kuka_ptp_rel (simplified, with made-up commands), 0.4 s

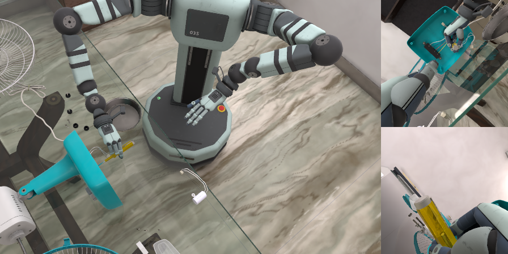R joints 96 57 35 98 -39 4 -92, 577 -219 59, 54 37 -75, 62 42 66, 0, tips 14 36 103, 15 42 104, 5 39 52, -9 36 47. L joints 121 33 44 144 15 49 -49, 386 35 102, 23 -18 -96, -74 60 -29, 24, tips 47 -87 62, 23 -122 80, 4 -126 89, -15 -121 82. Torso joints 637. Camera 1059 -28 1133, -51 3 -86, -13 99 11

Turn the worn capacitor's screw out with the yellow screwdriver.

R: PTP_REL {A1 14.00, A2 -3.41, A3 -4.10, A4 2.91, A5 22.76, A6 0.05, A7 6.50}
L: PTP_REL {A1 0.01, A2 -0.02, A3 0.02, A4 -0.10, A5 -0.01, A6 -0.13, A7 0.00}
L: GRIP(24.6)
